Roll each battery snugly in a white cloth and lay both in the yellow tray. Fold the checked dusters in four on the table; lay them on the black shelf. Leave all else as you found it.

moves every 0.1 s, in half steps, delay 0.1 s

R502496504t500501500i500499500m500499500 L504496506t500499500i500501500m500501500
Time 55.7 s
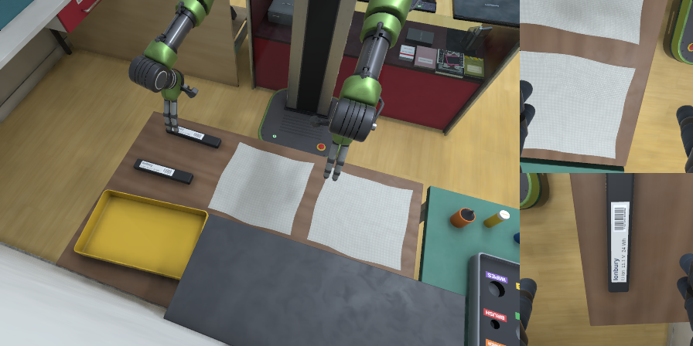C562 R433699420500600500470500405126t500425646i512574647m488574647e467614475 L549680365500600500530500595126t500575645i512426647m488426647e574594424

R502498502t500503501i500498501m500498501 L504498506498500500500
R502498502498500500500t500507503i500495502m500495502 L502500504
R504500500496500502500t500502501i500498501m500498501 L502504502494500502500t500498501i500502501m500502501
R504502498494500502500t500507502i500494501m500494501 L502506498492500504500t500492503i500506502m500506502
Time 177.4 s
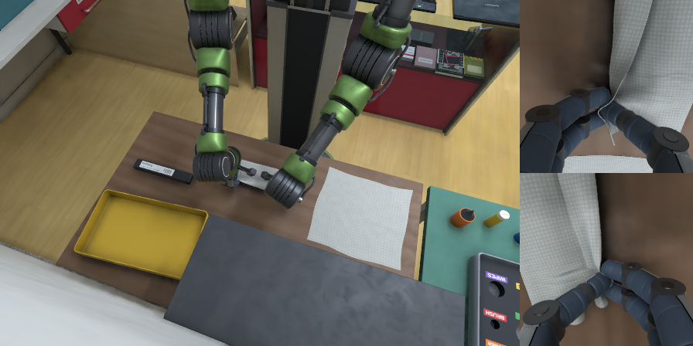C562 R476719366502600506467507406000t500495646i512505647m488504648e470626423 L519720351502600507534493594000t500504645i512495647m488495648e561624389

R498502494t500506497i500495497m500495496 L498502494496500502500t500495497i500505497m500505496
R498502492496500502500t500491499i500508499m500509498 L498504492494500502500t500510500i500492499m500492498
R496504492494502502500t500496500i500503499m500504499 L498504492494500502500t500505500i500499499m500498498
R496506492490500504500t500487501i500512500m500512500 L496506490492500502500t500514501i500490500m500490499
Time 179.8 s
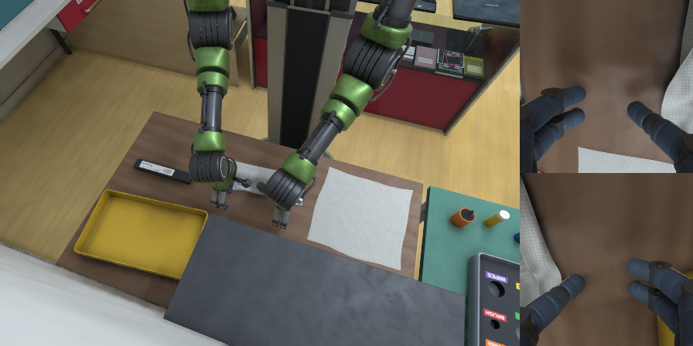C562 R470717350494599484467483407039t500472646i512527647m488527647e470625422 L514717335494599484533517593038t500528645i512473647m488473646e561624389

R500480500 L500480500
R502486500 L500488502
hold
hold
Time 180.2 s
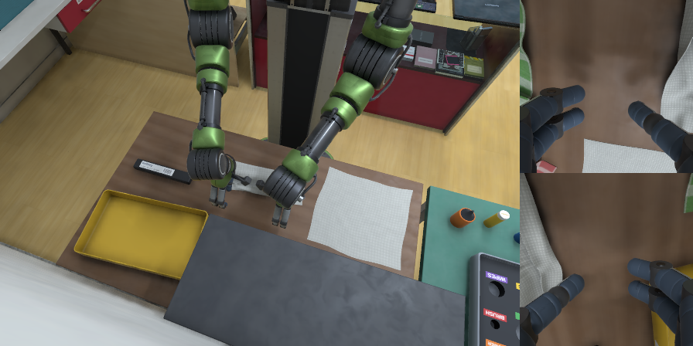C562 R470713349494599484467483407040t500471646i512528647m488527647e470626423 L514713334494599484533517593040t500529645i512472647m488472646e562624390

hold
hold
R500496504i500501500m500501500 L508496504498500500500
R502494506t500498500i500502500m500502500 L514492510m500499500
R504490510 L526488516496500500500
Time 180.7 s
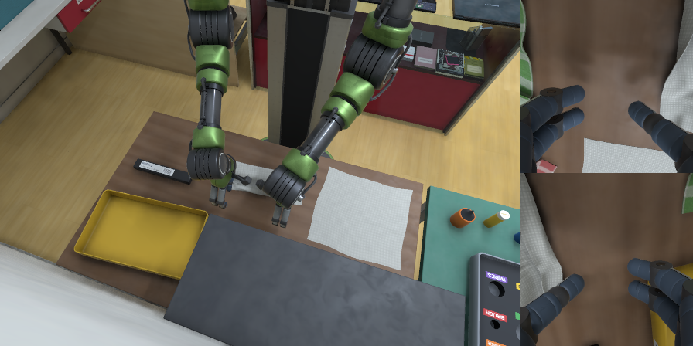C562 R470713349494599484467483407040t500471646i512528647m488528647e470626424 L514713334494598484533517593040t500529645i512472647m488472646e562625390

R508486514500498500500t500497500i500503500m500504500 L534484519t500501500i500499500
R510484518502498500500 L544482523496500502500
R512484522502496500500t500497500i500504500m500504500 L552480527496500502500
R514486524 L558482527494498502500
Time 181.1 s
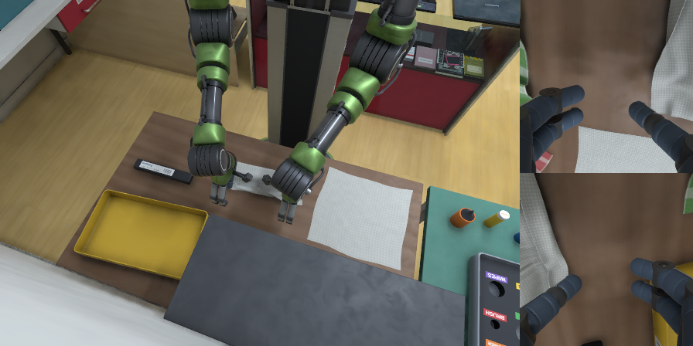C562 R471711351494599484467483407046t500468646i512530647m488531647e470626426 L519711337494598482533519592041t500530645i512472647m488472646e567626396

R516488524502498500500t500497500i500504500m500503500 L560482525t500501500i500499500m500499500
R518492526 L560484525496498500500
R522492526502498498500t500496500i500503500m500503500 L562484523496498500500
R526494526t500497500 L562484523496498500500
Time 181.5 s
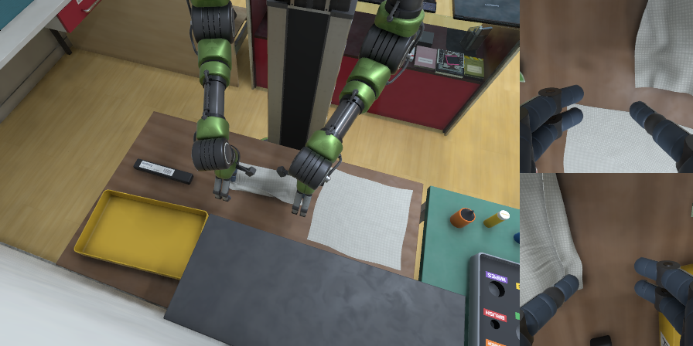C562 R474709355495599485468484406052t500465646i512534647m488534647e470627429 L528708340493598480532522592042t500530645i512471647m488471646e574627404

R528494527t500496500i500503500m500503500 L564484521496498502500i500499500m500499500
R530496527t500498500 L564486521496496502500
R532494527t500497500i500503500m500503500 L564488521496496500500
R534496527502498500500 L564490521496496500500
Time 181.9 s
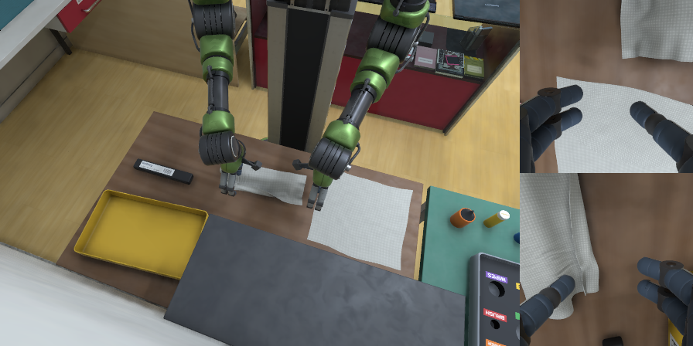C562 R478708359496599486469485406058t500462646i512537647m488536647e471627433 L539705344492597478531524592043t500531645i512470647m488470646e579627413

R536496525t500497500i500503500m500504500 L564490521t500501500
R536498523i500503500 L562494523
R536498523t500497500i500504500m500504500 L560496523498500500500
R538500523 L560498525
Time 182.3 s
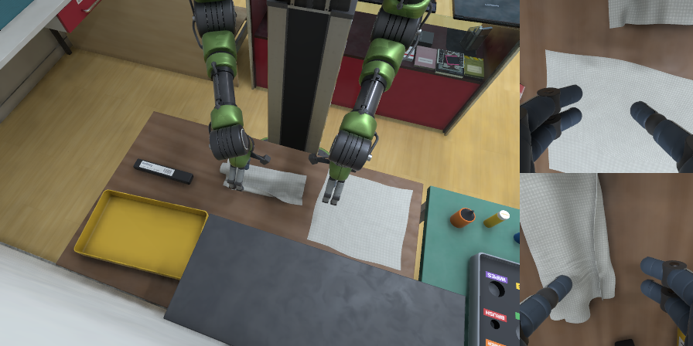C562 R484708363495599486470486406064t500459646i512539647m488540647e471627436 L549704347492597476529525592044t500531645i512470647m488470646e582626421

R542500521t500497500i500503500m500503500 L561498529
R544502519 L561498531
R546504517t500497500i500503500m500503500 L559498533
R546504515 L555500531
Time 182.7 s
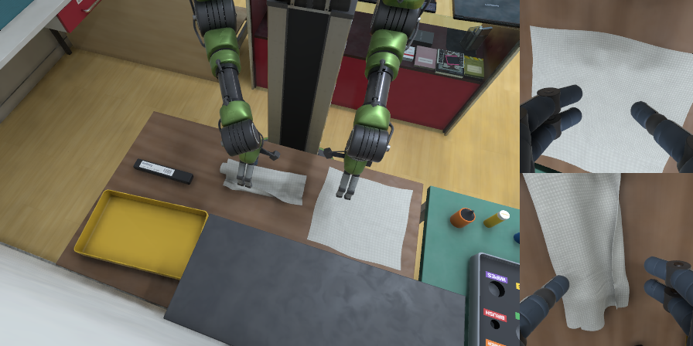C562 R491708366495599487470486406070t500456646i512543647m488543647e471627438 L559704351491597475529526592044t500531645i512470647m488470646e582624429

R544504511t500498500 L549500529
R534504509 L538500523
R526502506t500499500i500501500 L528498517
R516502504 L516498512
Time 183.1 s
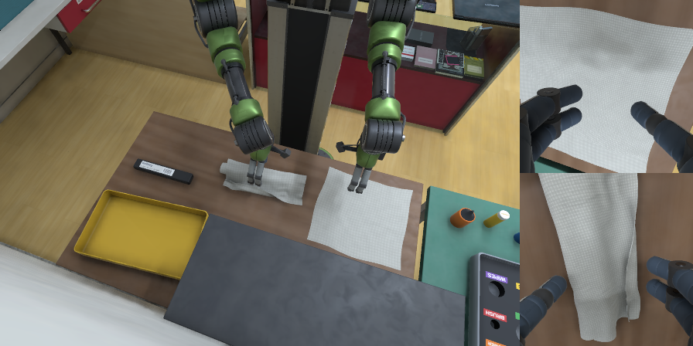C562 R498709368495599487470486406074t500454646i512545647m488545647e471627438 L567704355492597475529526592044t500531645i512470647m488470646e580623435

R508500502
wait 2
L500500502
hold
Rt500501500i500499500 Lt500501500i500499500m500499500
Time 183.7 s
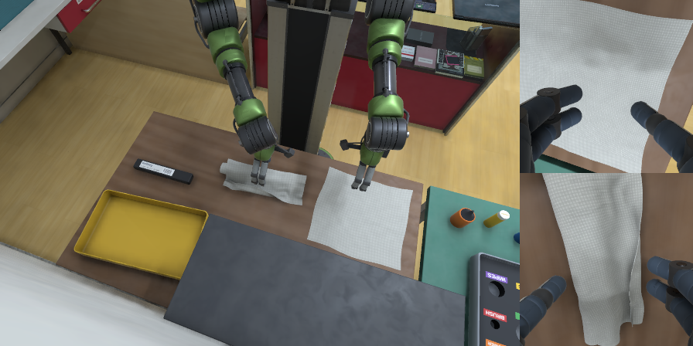C562 R500709368496599487470486406074t500454646i512545647m488545647e471627438 L570704357492597475529526592044t500531645i512470647m488470646e580622437

R500500504 L498498500498500500500
R500504506t500502500m500499500 L494498498494500500500t500502500i500497500m500497500
R502506508t500507500i500494500m500494500 L490498496492498502500t500502500
R502510508t500505500i500495500m500495500 L486498496490498502500t500504500i500496500m500496500
R502514510t500501500i500499500m500499500 L482496494488500504500
